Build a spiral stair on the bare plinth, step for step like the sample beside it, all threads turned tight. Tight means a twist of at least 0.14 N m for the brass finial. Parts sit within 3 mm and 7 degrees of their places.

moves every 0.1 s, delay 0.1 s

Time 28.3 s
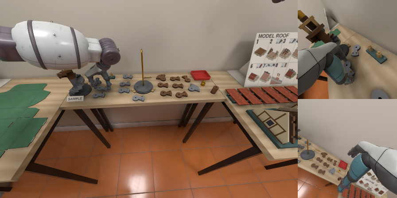C548 R567500344500600500494500600119t521486652i530630654m506630655e653507268 L426598369500600500599500489042t522485653i521401655m508445581e369514297

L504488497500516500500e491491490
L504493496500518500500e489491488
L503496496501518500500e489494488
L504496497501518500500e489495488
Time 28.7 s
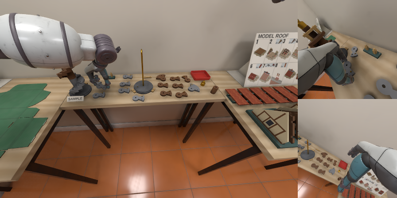C548 R567500344500600500494500600119t521486652i530630654m506630655e653507269 L427595368499600501594501465042t522485653i521401655m508445581e365511293

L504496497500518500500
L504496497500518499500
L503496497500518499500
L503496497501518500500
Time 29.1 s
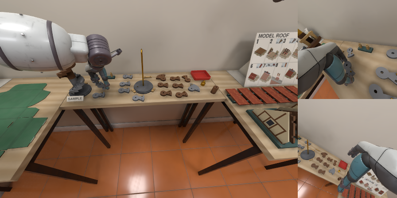C548 R567500344500600500494499600119t521486652i530630654m506630655e653507269 L429593367500600501581501442041t522485653i521401655m508445581e360510287

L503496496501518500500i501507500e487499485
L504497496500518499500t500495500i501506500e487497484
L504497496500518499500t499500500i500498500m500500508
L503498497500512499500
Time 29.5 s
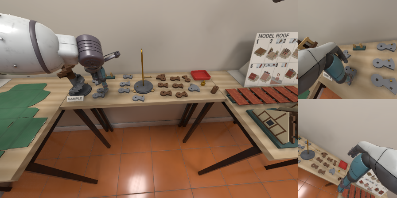C548 R567500344500600500494500600119t521486652i530630654m506630655e653507269 L431591365499600501563501422030t522477653i522409655m508445582e355509281

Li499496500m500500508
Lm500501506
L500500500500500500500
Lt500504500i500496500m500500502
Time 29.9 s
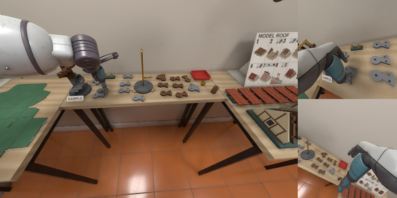C548 R567499344500600500494500600119t521486652i530630654m506630655e653507269 L431591365500600501560501420033t521479653i521405655m508446592e354509280

L500499500t500507500i500493500m500500501
Lt500510500i500490500
Lt500508500i500492500
hold
